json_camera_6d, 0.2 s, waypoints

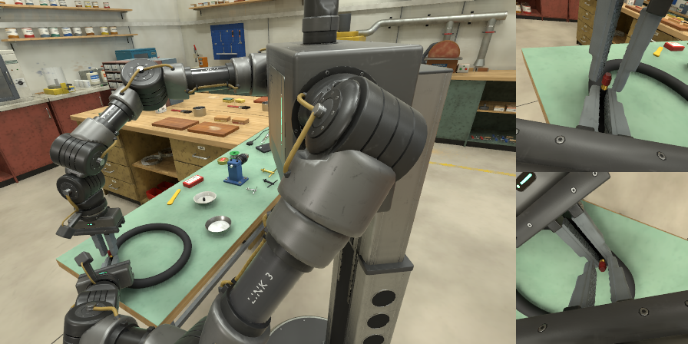R -400 210 727, 5 89 46, -100 6 -2, 17. L -396 242 735, -35 -16 92, 92 -22 31, 9. Base. Camera 568, -5 -89 -46
{"right": {"position": [-0.400, 0.210, 0.727], "rotation": [0.045, 0.457, -0.888, -0.998, 0.065, -0.017], "gripper": 0.017}, "left": {"position": [-0.396, 0.242, 0.735], "rotation": [-0.153, -0.962, -0.228, 0.923, -0.222, 0.315], "gripper": 0.009}, "base": [0.000, 0.000, 0.000]}

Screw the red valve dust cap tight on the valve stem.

{"right": {"position": [-0.400, 0.210, 0.727], "rotation": [0.519, 0.369, -0.771, -0.853, 0.276, -0.443], "gripper": 0.017}, "left": {"position": [-0.396, 0.242, 0.735], "rotation": [-0.153, -0.961, -0.228, 0.923, -0.222, 0.314], "gripper": 0.000}, "base": [0.000, 0.000, 0.000]}
